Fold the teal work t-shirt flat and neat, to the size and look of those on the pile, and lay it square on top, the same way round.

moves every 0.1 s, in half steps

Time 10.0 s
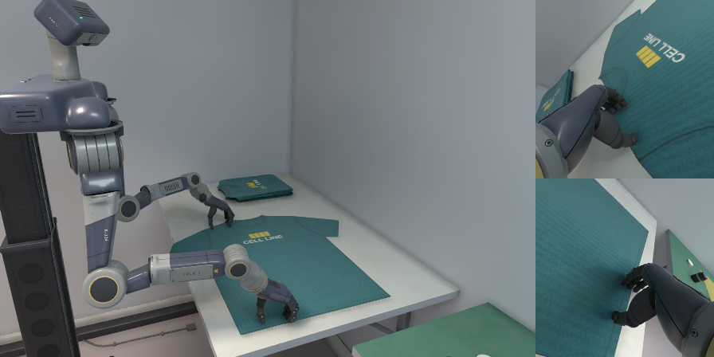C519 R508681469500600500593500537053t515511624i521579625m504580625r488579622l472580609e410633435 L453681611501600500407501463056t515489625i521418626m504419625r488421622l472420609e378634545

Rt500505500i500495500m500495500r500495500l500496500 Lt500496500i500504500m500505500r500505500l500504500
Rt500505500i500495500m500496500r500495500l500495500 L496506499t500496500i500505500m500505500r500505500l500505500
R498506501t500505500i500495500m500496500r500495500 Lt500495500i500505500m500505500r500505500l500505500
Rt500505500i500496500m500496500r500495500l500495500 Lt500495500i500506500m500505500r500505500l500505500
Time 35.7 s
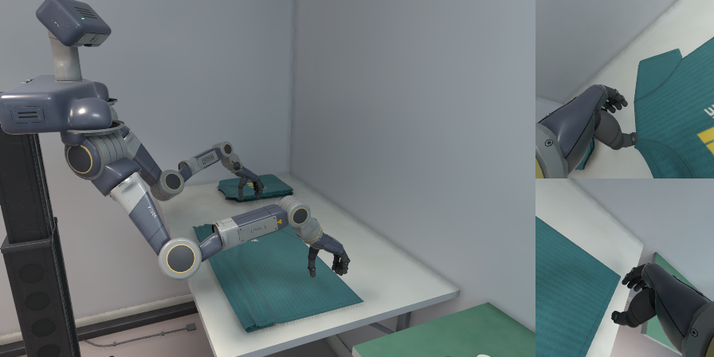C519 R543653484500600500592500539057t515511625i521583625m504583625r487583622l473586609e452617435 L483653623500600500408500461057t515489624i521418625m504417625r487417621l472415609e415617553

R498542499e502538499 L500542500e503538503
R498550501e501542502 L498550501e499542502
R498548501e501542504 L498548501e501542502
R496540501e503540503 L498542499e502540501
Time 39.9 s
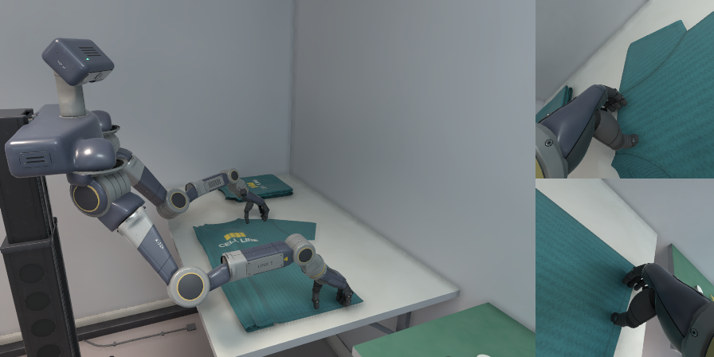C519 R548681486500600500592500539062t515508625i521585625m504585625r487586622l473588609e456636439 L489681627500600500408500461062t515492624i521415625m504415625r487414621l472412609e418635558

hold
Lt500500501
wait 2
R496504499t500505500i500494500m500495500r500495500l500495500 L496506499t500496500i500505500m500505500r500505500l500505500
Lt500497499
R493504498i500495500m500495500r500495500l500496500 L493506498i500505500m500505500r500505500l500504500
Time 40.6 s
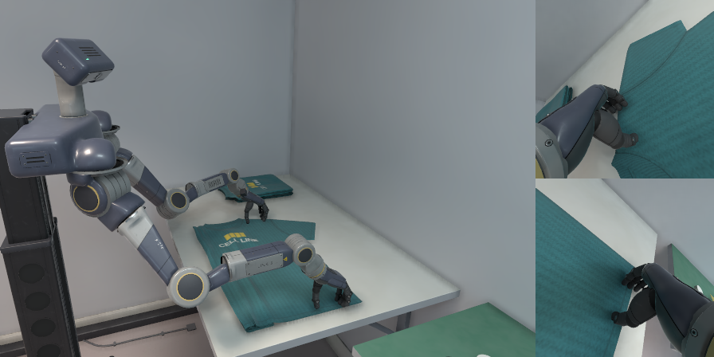C519 R548681486500600500592500539056t515510625i521581625m504581625r487582622l473583609e455636439 L489681627500600500408500461056t515490624i521418625m504419625r487418621l472417609e418635558

R493506498t500504500i500495500m500495500r500495500l500495500 L491506496t500496500i500505500m500505500r500505500l500505500
R493506498t500504500i500495500m500495500r500495500 Lt500495500i500505500m500505500r500505500l500505500
R491506498t500504500i500495500m500496500r500495500l500496500 L493506498t500495500i500505500m500505500r500505500l500505500
R491506496t500505500i500495500m500496500r500495500l500495500 L493508498t500495500i500505500m500505500r500505500l500505500
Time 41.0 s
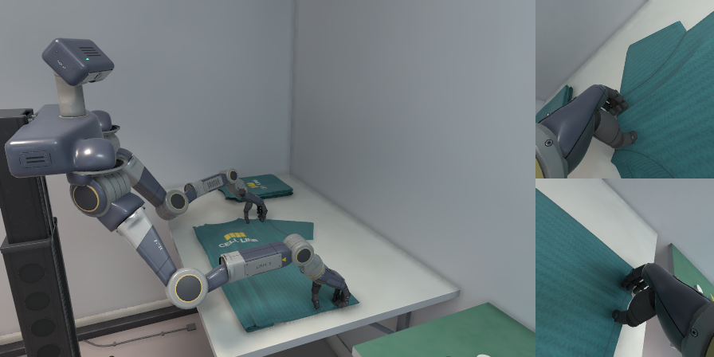C519 R547681486500600500592500539047t515514624i521576625m504576625r487576622l473578609e455637438 L488681626501600500408500461047t515486624i521423625m504425625r487424621l472423609e417636557

Rt500505500i500495500m500496500r500495500 L491508496t500495500i500505500m500505500r500505500l500505500
R493508498t500505500i500495500m500496500r500495500l500495500 Lt500495500i500505500m500505500r500505500l500505500
R493506498t500505500i500495500m500496501r500495500l500495500 L493508498t500496500i500505500m500505500r500504500l500505500
R493506498t500505500i500495500m500496501r500495500l500495500 L493508498t500496500i500505500m500505500r500504500l500505500
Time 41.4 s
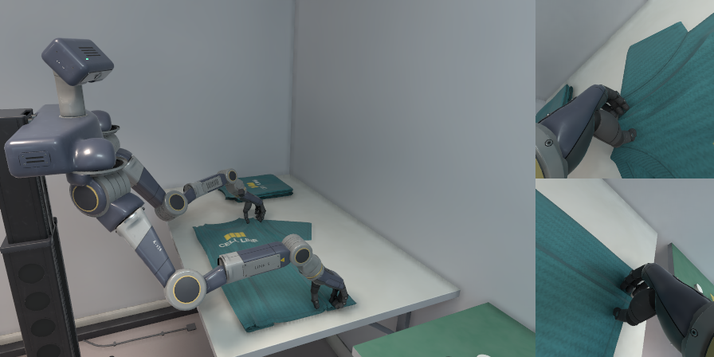C519 R546681485500600500592500539037t515518625i521570625m504571625r487569622l472571609e454638438 L487681626501600500408501461037t515481624i521428625m504431625r487430621l472430609e416636557

R493508498t500505500i500495500m500496500r500495500l500495500 L491508496t500495500i500505500m500505500r500504500l500505500
R491508498t500506500i500495500m500495500r500495500l500495500 Lt500495500i500505500m500505500r500504500l500505500
R491508496t500506500i500495500m500495500r500495500l500495500 L493508498t500495500i500505500m500505500r500504500l501506500
Rt501506500i500495500m500495500r500495500l500495500 L493508498t500495500i500505500m500505500r500504500l501506500
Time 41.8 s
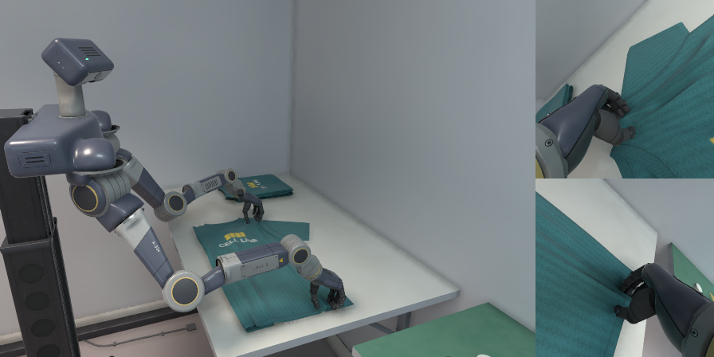C519 R545681485500600500592500539026t515523625i521564626m504565625r487563622l472565609e453638437 L486681625501600500408500461026t515477624i521434625m504437625r487436621l472437609e416637556

R493508498t501506500i500494500m500495500r500495500l500495500 L493508496t500495500i500505500m500505500r500504500l500506500
R493508498t500507500i500494500m500495500r500495500l500495500 L493508496t500495500i500505500m500505500r500504500l500505500
R493508498t500507500i500494500m500495500r500495500l500495500 L491508498t500494500i500505500m500505500r500504500l500505500
R493508498t500507499i500494499m500495500r500495500l500494500 L491508498t500494500i500505500m500505500r500504500l500506500
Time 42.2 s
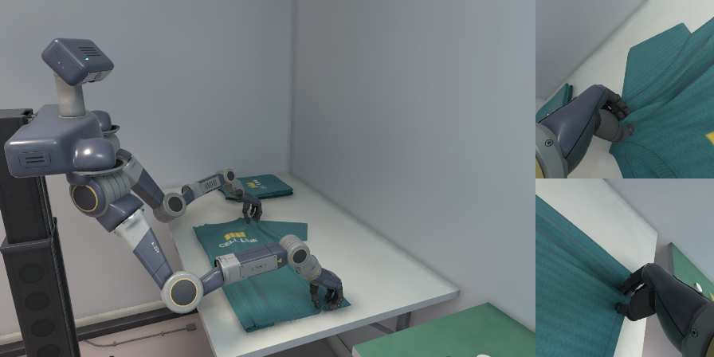C519 R544681485500600500592500539014t515529625i521558626m504559625r487556622l472558609e452639437 L485681625500600500408500461015t515471625i521440625m504443625r487441621l472444609e415638556

R493508496t500508499i500493499m500495500r500495500l500494500 L493508498t500494500i500505500m500505500r500504500l500506500
R493508496t500508500i500494500m500495500r500495500l500494500 L493508498t500494500i500505500m500505500r500505500l500506500
R493506498t500507500i500495500m500495500r500494500l501494500 L491508498t500493500i500505500m500505500r500505500
R493508498t500501499i500493498m500495499r500495500 L493510498t500493500i500506500m500505500r500505500
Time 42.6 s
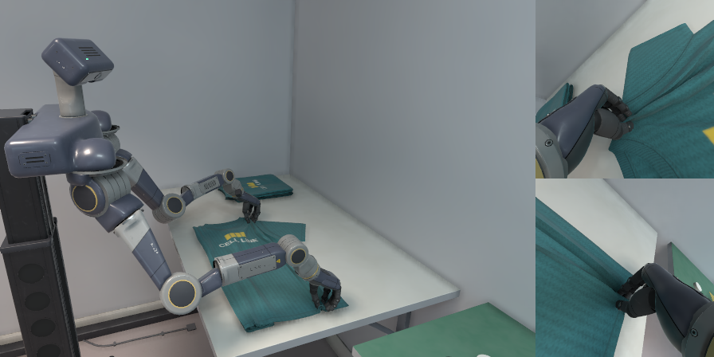C519 R543681484500600500592500539006t515533626i521553626m504554626r487550622l472551610e451639437 L485681625501600500408500461006t515467625i521445626m504448626r487446621l472450610e415638555

Rm500494500 Lt500492499i500506499m500506499r500505500
Rm500494499 Lt500496499i500508498r500505500
Rt500503500i499498500m500497500 L494510500t501482494i499510496m500505497r500504500
Rt501516496i499495498m500499498 Lt503469488i498516494m500508496
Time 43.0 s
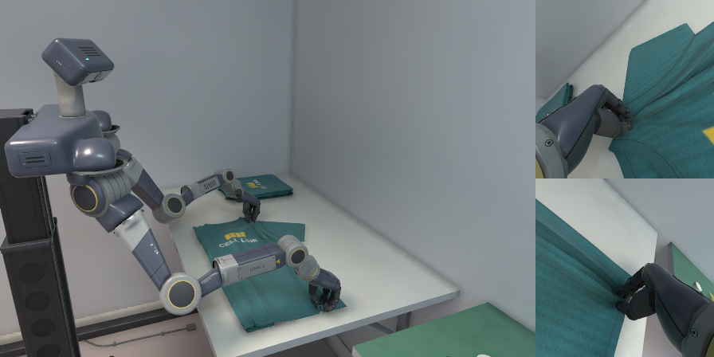C519 R543681484500600500592500539003t515531625i521549625m504549625r487547622l473549609e451640437 L485681625500600500408500461003t515466626i522448626m504449626r487452622l472451609e415638555

Rt503529490i498488495m500496497 Lt505460481i497520490m501511494
Rt505537483i498482491m501492495 L496508499
hold
Rm500490495
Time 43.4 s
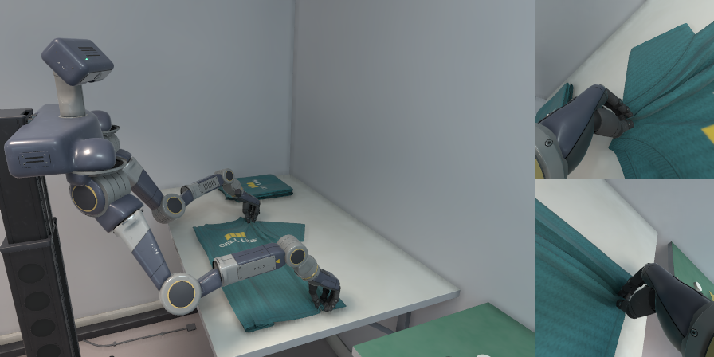C519 R543681484500600500592500539001t515534625i520550625m505551625r487547622l473549609e451640437 L484681624500600500408500461002t515465625i522447626m505449626r487453622l472451609e415638555

hold
R495502497t505535483 L495504497
R492492494t505536483i498481491 L489494497
R488480493 L484484496
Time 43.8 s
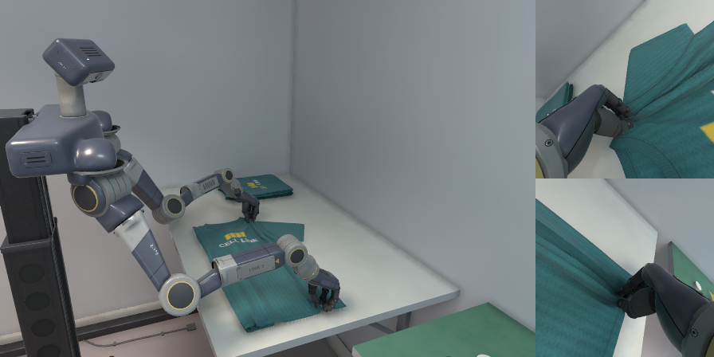C519 R542680483500600500592500539000t515535624i521550625m502550625r487547622l473549609e451640436 L483680624500600500408500461001t515464625i522447626m505449626r487453622l472451609e414639554

R483470492 L482474495
R481466491i497480490m503490495 L479468493
R480466489 L475466493
R480464489498500501500 L475464493
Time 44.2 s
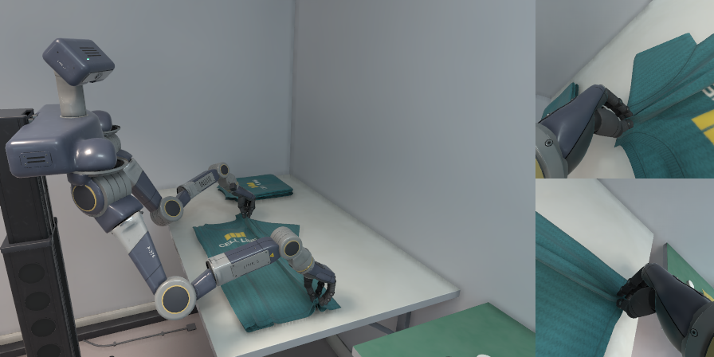C519 R538673481500600500592500539000t515535624i521550625m502550625r487547622l473549609e448641434 L479673623500600500408500461001t516464625i522447626m505449626r487453622l472451609e413640553

R478462488 L475464493
R473462487 L473462491
R471462487 L470460490
R469458486 L468460489
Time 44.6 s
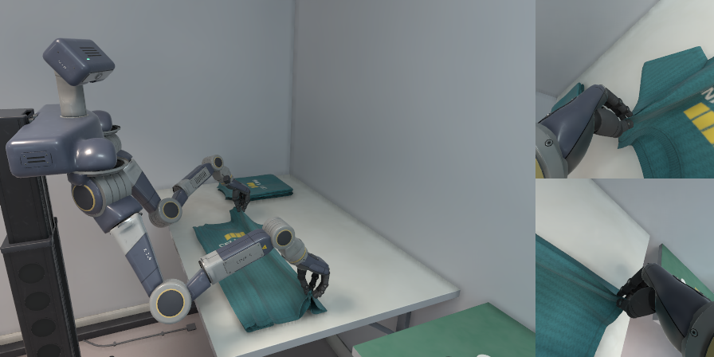C519 R533664479500600500592500539000t515535624i521550625m502550625r487547622l473549609e446642432 L473665620500600500408500461001t516464625i522447626m505449626r487453622l472451609e412641551

R467458487 L467460487
R465458487 L465460487e504496493
R465458487 L465458487
R465458485e497496484 L463458486
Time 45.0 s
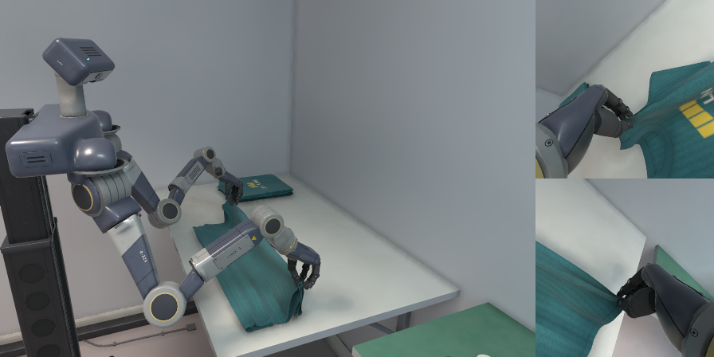C519 R526655476500600500592500539000t515535624i521550625m502550625r487547622l473549609e444642430 L466655617500600500408500461001t516464625i522447626m505449627r487453622l472451609e412641549

R461458486 L462458484
R460458484 L462458484
R462458484 L463458486
R462458484 L461460486
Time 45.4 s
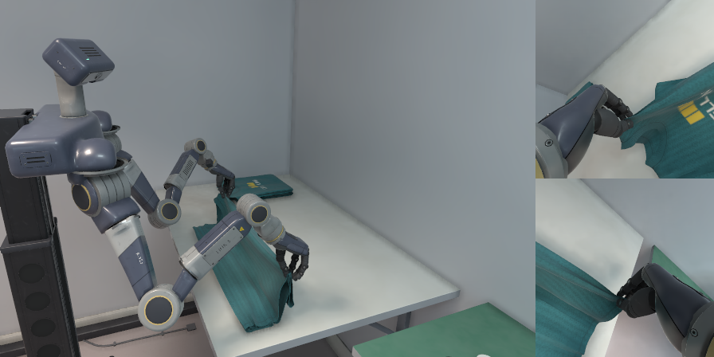C519 R517646472500600500592500539000t515535624i521550625m502550625r487547622l473549609e443642428 L458646614500600500408500461001t516464625i522447626m505449627r487453622l472451609e412641549

R461460486m503490495 L461460486
R461460486 L461460486
R462460484 L462462484
R462462484m503490495 L463462486
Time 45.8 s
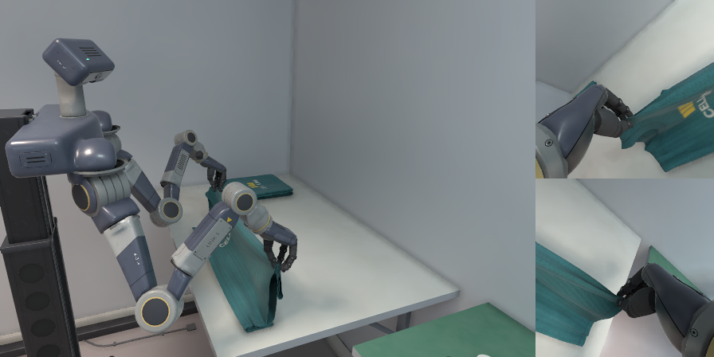C519 R509638469500600500592500539000t515536624i521550625m502549625r487547622l473549609e442642426 L450638610500600500408500461001t516464625i522447626m505449627r487453622l472451609e413640550

R465464485 L463464486e516484506
R465466485t504535483m503490495 L463466486
R465468485 L465468487e525476499
R467468487 L466468491501500502500e545452477
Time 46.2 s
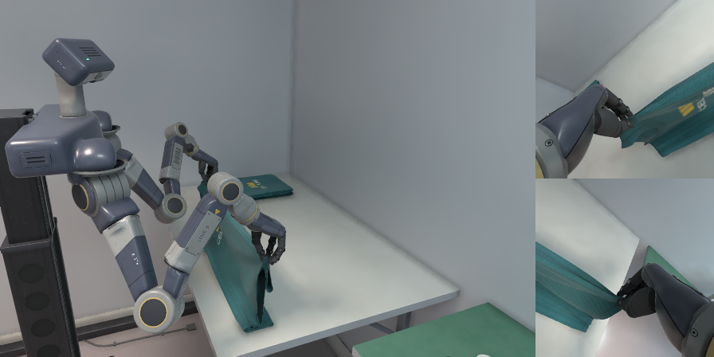C519 R502630466500600500592500539000t515536624i521550626m502549625r487547622l473549609e443640424 L442631607500600500408500461001t516464625i522447626m505449627r487453622l472451609e417636550

R469470488e507484479 L468470489e561428458
R469474488e506480469 L471474486e555424459
R471476487e503476466 L471476487e543430469
R474476491e501476468 L473478491e533438478
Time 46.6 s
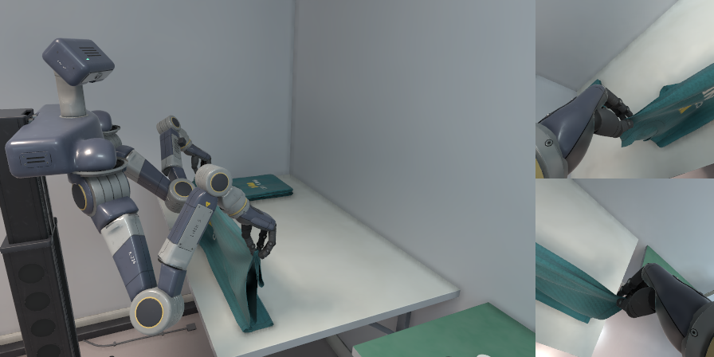C519 R496625463500600499592500539000t515536624i521550626m502549625r487547622l473549609e444636418 L436625604500600500408500461001t516464625i522447626m505449627r487453622l472451609e429621542

R475480493e500480473 L475480493e527446484
R480486495e501486481 L482486495e518462491
R491492496 Le507482496
L496498501
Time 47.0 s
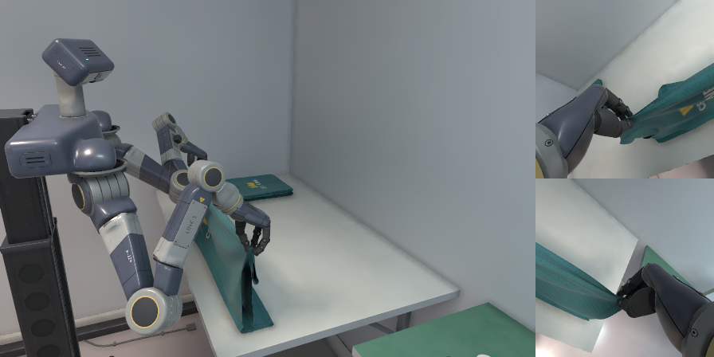C519 R493623462500600499592500539000t515536624i521550626m502549625r487547622l473549609e444633414 L433623603500600500408500461001t516464625i522447626m505449627r487453622l472451609e433612539

R498498501
hold
hold
hold
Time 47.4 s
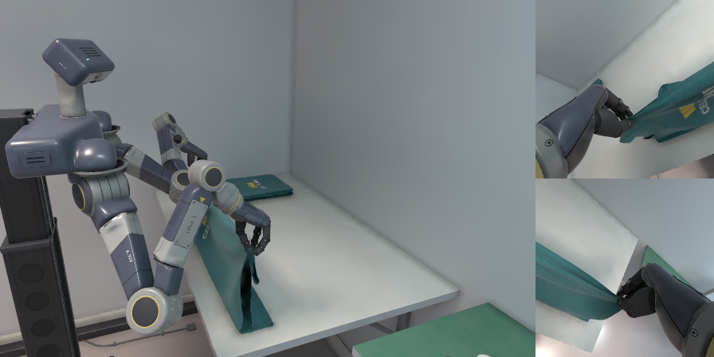C519 R493622462500600499592500539000t515536624i521550626m502549625r487547622l473549609e444633414 L433623603499600500408499461001t516464625i522447626m505449627r487453622l472451609e433612539

R496496501 L496498501
hold
hold
R498498501
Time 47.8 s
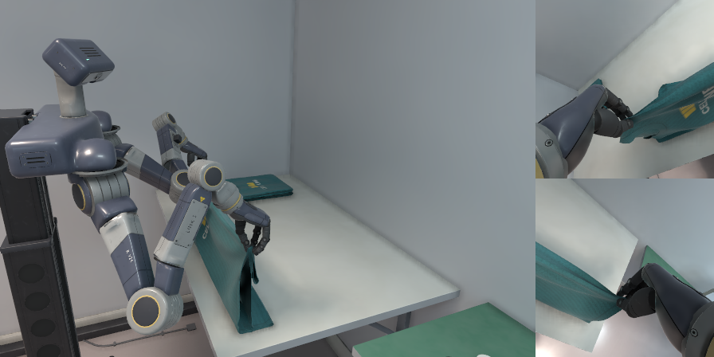C519 R493622462500600499592500539000t515536624i521550626m502549625r487547622l473549609e444633414 L433623603499600500408499461001t516464625i522447626m505449627r487453622l472451609e433612539

hold
hold
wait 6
R506504505 L506504507e501492496
R515510508e498494494 L515510510498500501500e502486487
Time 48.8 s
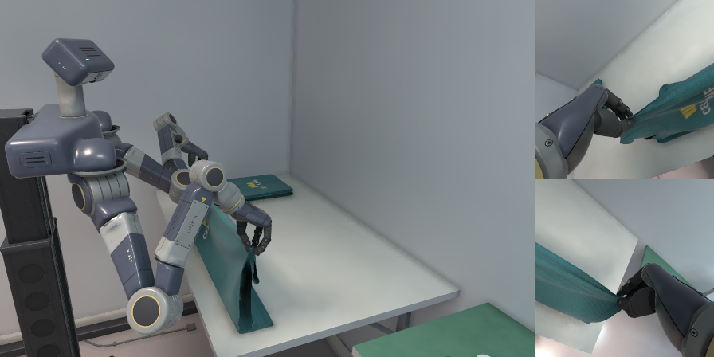C519 R494623463500600499592501539000t515536624i521550626m502549625r487547622l473549609e444633414 L434623604499600500408499461001t516464625i522447626m505449627r487453622l472451609e433612539

R521514508501500502500e497488484 L520514511e503480482
R523516508e498484480 L522516510e505476480
R523518508e499486482 L524518512e505476480
R522520510500500500500e502492493 L524520512501500502500e502488487
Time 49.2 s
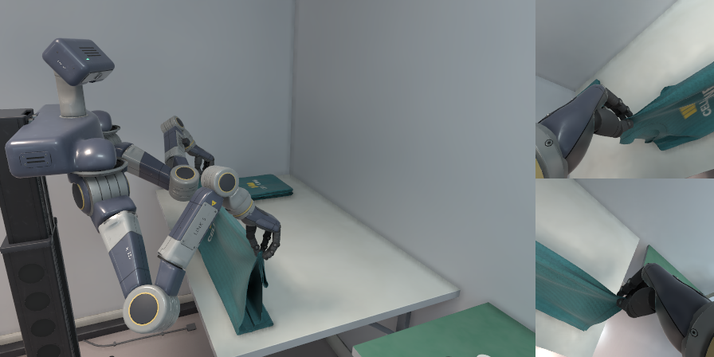C519 R499627464498600500592502539000t515536624i521550626m502549625r487547622l473549609e444630410 L440627606499600499408498461001t516464625i522447626m505449627r487453622l472451609e434607535

R524524512499500502500 L522522512499500504500
R524526512497500505500 L522526512497500505500
R522528512497500505500 L525530514497500505500
R524530512497500505500 L525532514499500504500
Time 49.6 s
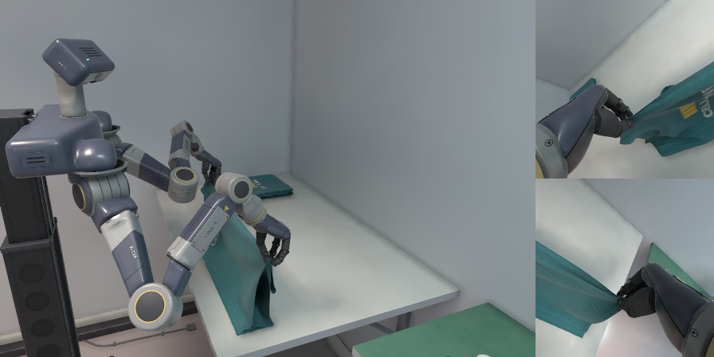C519 R505634467494600498592506539000t515536624i521550626m502549625r487547622l473549609e445630411 L446634609494600497408494461001t516464625i522447626m505449627r487453622l472451609e433608535

R524532512497500505500 L524532512499500504500
R524532512497500505500 L524534510497500505500
R524534512497500505500 L524536512497500505500
R525536514497500505500 L525536514498500507500
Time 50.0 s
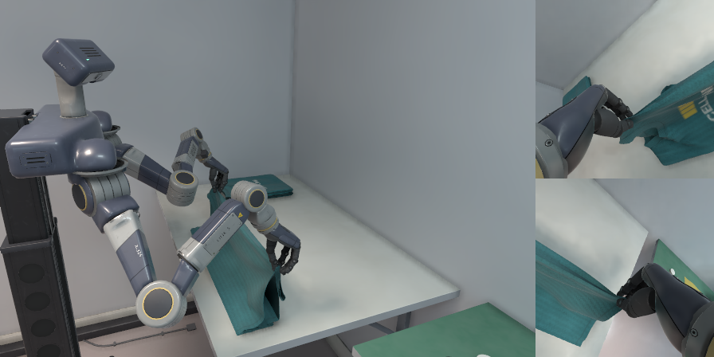C519 R511642469489599496591511539000t515536624i521550626m502549625r487547622l473549609e447631414 L452642611490599495408489461001t516464625i522447626m505449626r487453622l472451609e432611535

R525536514498500507500 L525536514498500507500
R527534513498500507500 L525536514498500507500
R526534511496500507500 L527536513496500507500
R526536511496500507500 L527536513496500509500
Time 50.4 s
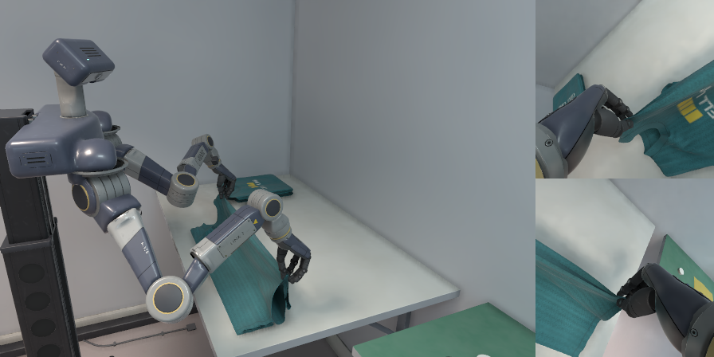C519 R517650472483598493590518539000t515536624i521550626m502548625r487547622l473549609e451630418 L458650614484598492409482462001t516464625i522447626m505449626r487453622l472451609e432614538

R527536513496500507500 L527536513496500509500
R527534513496500507500 L526536511496500507500
R527534513496500507500 L526536511498500507500
R527534513496500507500 L527534513498500509500
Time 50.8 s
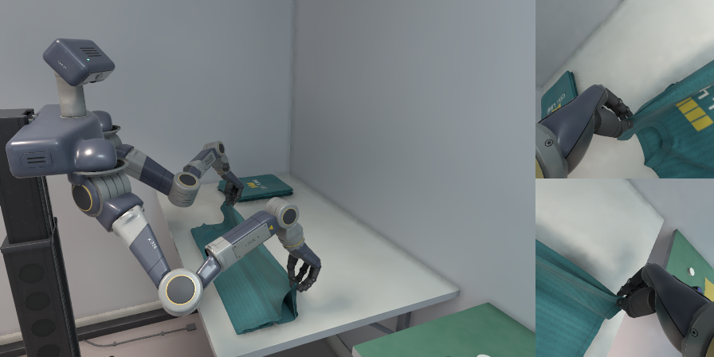C519 R524658475476597490589525538000t515536624i521550626m502548625r487547622l473549609e455629422 L464658616477597490411475463001t516464625i522447626m505449626r487453622l472451609e432615542

R526532511496500509500 L527532513496500509500
R526530511496500509500t504535483 L525532514496500509500
R527530513496500507500 L525532514496500507500
R525530514496500507500 L526532511496500507500
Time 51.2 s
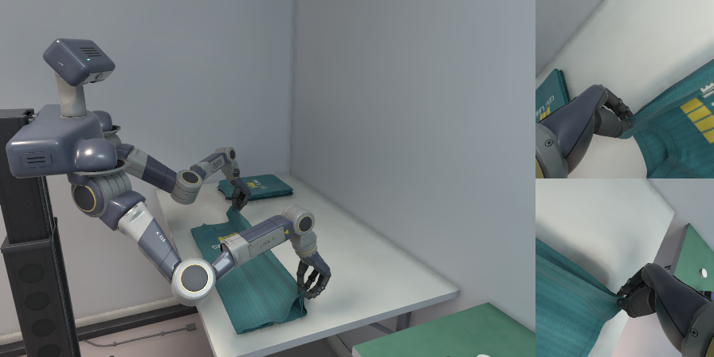C519 R530666477469594487587533537000t515536624i521550626m502548625r487547622l473549609e461626428 L470666619470594486413467464001t516464625i522447626m505449626r487453622l472451609e432615548

R524528512496500507500 L526528511496500509500
R524526512496500507500 L524526512498500509500
R524522512496500507500 L524524512498500507500
R524520512498500507500 L524522512498500507500
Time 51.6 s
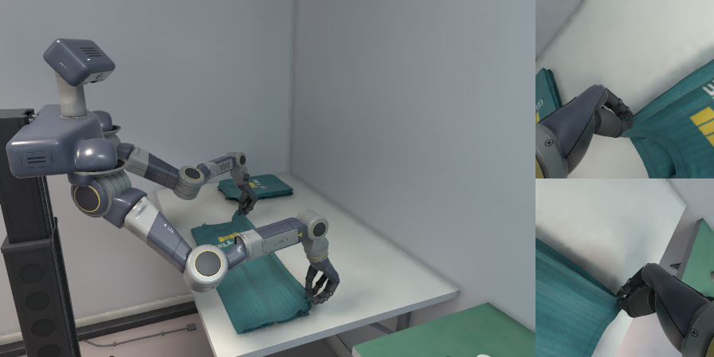C519 R535671480463592484584540536000t515536624i521550626m502548625r487547622l473549609e466622435 L476672622463592484416460465001t516464625i522448626m505449626r487453622l472451609e432614556

R524518512497500505500 L524518512497500505500
R524516510497500505500 L522516510497500505500
R522514510497500505500 L522514510497500505500
R522512510497500505500 L522512510497500505500
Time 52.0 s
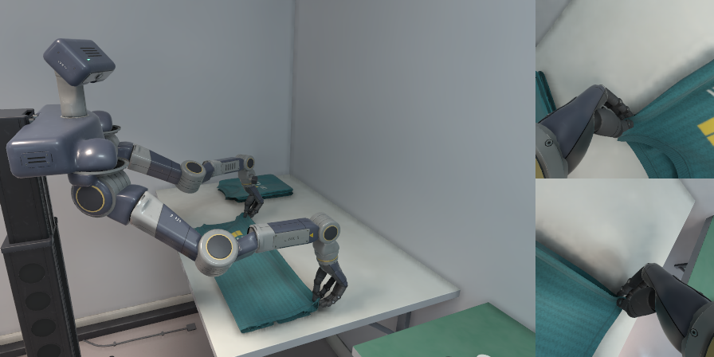C519 R541675482458589483582545535000t515536624i521550626m502548625r487547622l473549609e471617444 L481675624459589482418455466001t516464625i522448626m505449626r487453622l472451609e432612565

R521510508497500503500 L520510511499500504500
R517508508499500502500 L517508508499500502500
L507504504
hold
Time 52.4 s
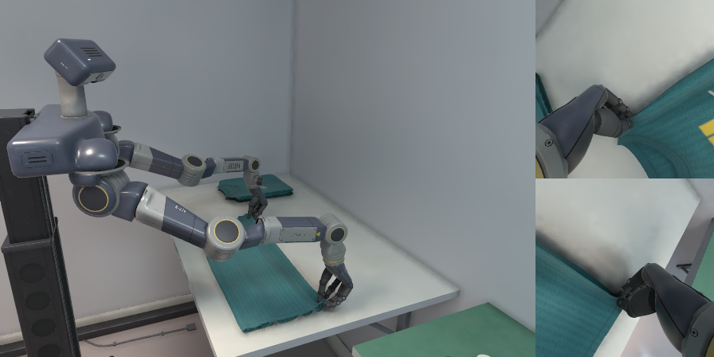C519 R544677484457588482581547535000t515536624i521550626m502548625r487547622l473549609e474612452 L485677626457588481419453466001t516464625i522448626m505449626r487453622l472451609e431609574

hold
L497498497
hold
hold
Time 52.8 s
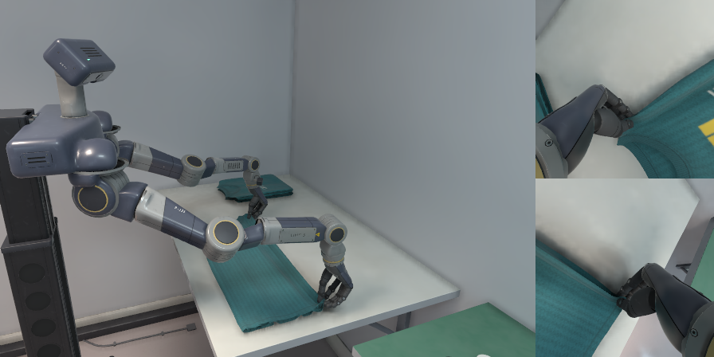C519 R544677484457588482581547535000t515536624i521550626m502548625r487547622l473549609e474612452 L485677626457588481418453466001t516464625i522448626m505449626r487453622l472451609e431609574

hold
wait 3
Rt504535484
R498498501498502501500t503526489i499487494m502497497r500505501l498505501 L498498499502498501500t503472488i498513494m499505496r500495501l499496501
Rt501505497i500505500m501510500r500513501l497515501 Lt500493496i499493500m499491498r499484501l498489501
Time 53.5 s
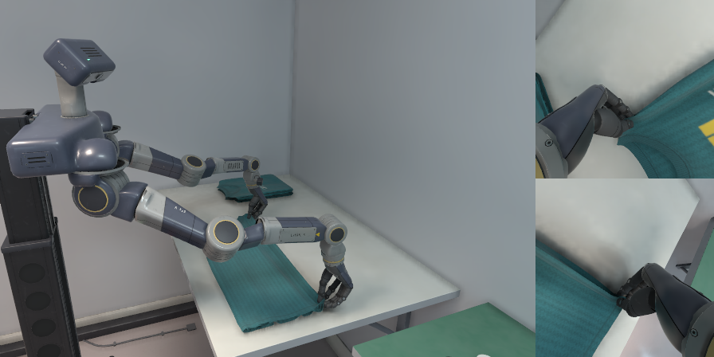C519 R544677484456588482581547534000t516537625i522551626m502549625r487548622l472550610e475612452 L485677626457588482419453465002t516464625i522447626m505449626r487452622l472450610e431609574

R500498500t499488500i500518500m501520501r500521500l499522500 L500498500500500500500t499511499i499484500m499484500r499480501l500477500
R501498502501498498500t499483500i498516499m501515500r500515499l501516500 L501498502499500498500t499517500i498484500m500482500r500481500
R501496504501498496500t499483501i498516499m501514500r501508499l501508499 L501496502501500496500t499518501i499487499m500487500r501490499l502490499
R502496501501500496500t500493500i499507500m501507500r500506500l501505499 L503496503503500495500t500507500i500495499m500495499l501496499
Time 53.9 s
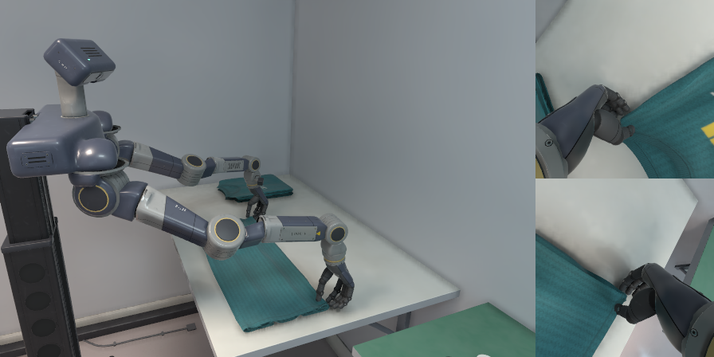C519 R546677484458589482582546535030t515523624i522569625m504568625r487567622l471571610e475611453 L486677626458589482418454465033t515477624i521429626m504429626r487429622l472428610e431608574

R506496498503500495500t500499500m500504500 L506496505503500495500t500501500
R511496495504500493500r500503500 L505496511503500495500r500499500
R514498492504500493500 L503498518502500493500
R517498487504500493500 L500498523504500491500
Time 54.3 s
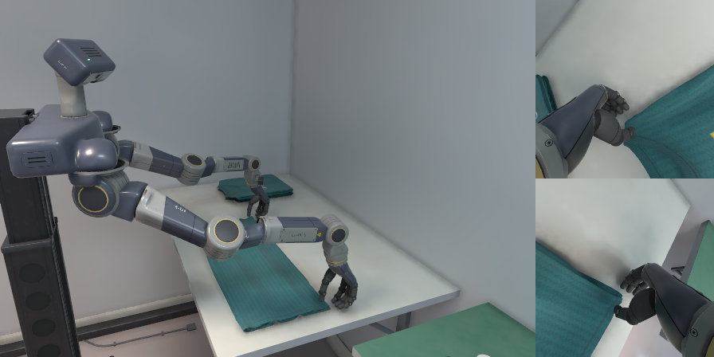C519 R549677483462591484584541536035t515522624i521572625m504572625r488572622l472574609e475611452 L488677629461591484417458464035t515478624i521428625m504428625r487428622l472426609e431608576

R518494484504500491500 L499496525504500491500
R517490479503500489500 L498492528505500488500
R514486477505500488500m500499500 L496486528505500488500
R510478478506500486500 L492478523506500486500e505496488
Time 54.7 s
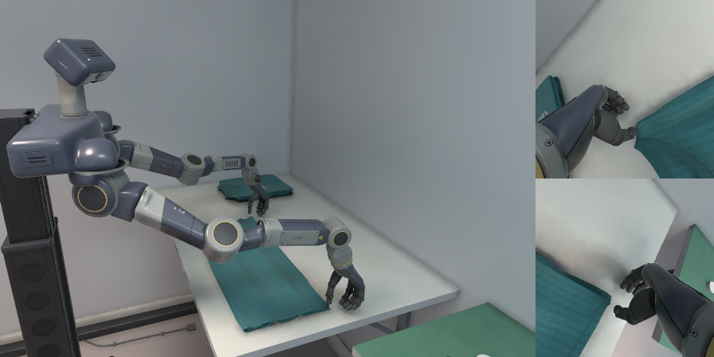C519 R554675479469594487587534537035t515522624i521572625m504572625r488572622l472574609e474612449 L488676635469594487414466463035t515478624i521428625m504428625r487428622l472426609e430608577

R505468480508500483500 L489466518508500483500
R497456482507500481500 L486456508509500481500
R490446486509500481500e477522442 L484446501509500481500
R483442492508500479500 L482442495509500481500
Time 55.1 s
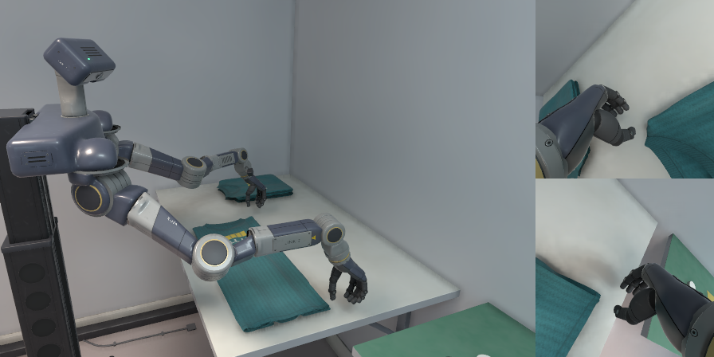C519 R555666476483598492590519538034t515522624i521572625m504571625r488572622l472574609e469617436 L486667638483598493410481461035t515478624i521428625m504428625r487428622l472426609e433609567

R480446497507500481500 L483446490507500481500
R487466499505500490500 L490468495505502488500
R496488499503500497500 L496490499
R499498502
